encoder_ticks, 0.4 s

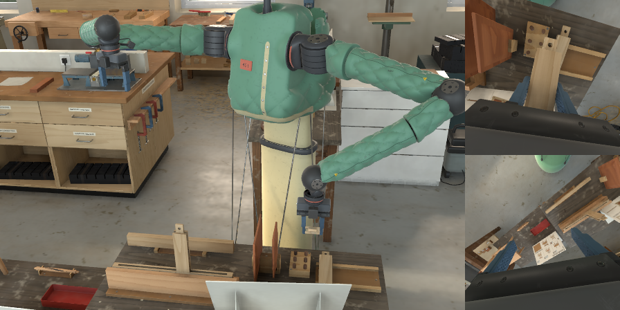R joints 96 61 -78 120 -79 103 -120, 640 -295 676, 0 0 -100, 0 100 0, 110. L joints 77 79 -114 125 64 -62 78, 493 444 220, 0 0 -100, -42 91 0, 48. Torso joints 925. Base. Camera 1813 1067 1231, -73 -53 -44, -57 82 -4
3145,2745,1159,3413,1153,3225,686,110,2923,2952,751,3472,2781,1343,2932,48,925,0,0,2048

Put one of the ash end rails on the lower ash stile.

3145,2745,1159,3413,1153,3224,687,110,2961,2887,773,3549,2639,1264,3106,38,925,0,0,2048
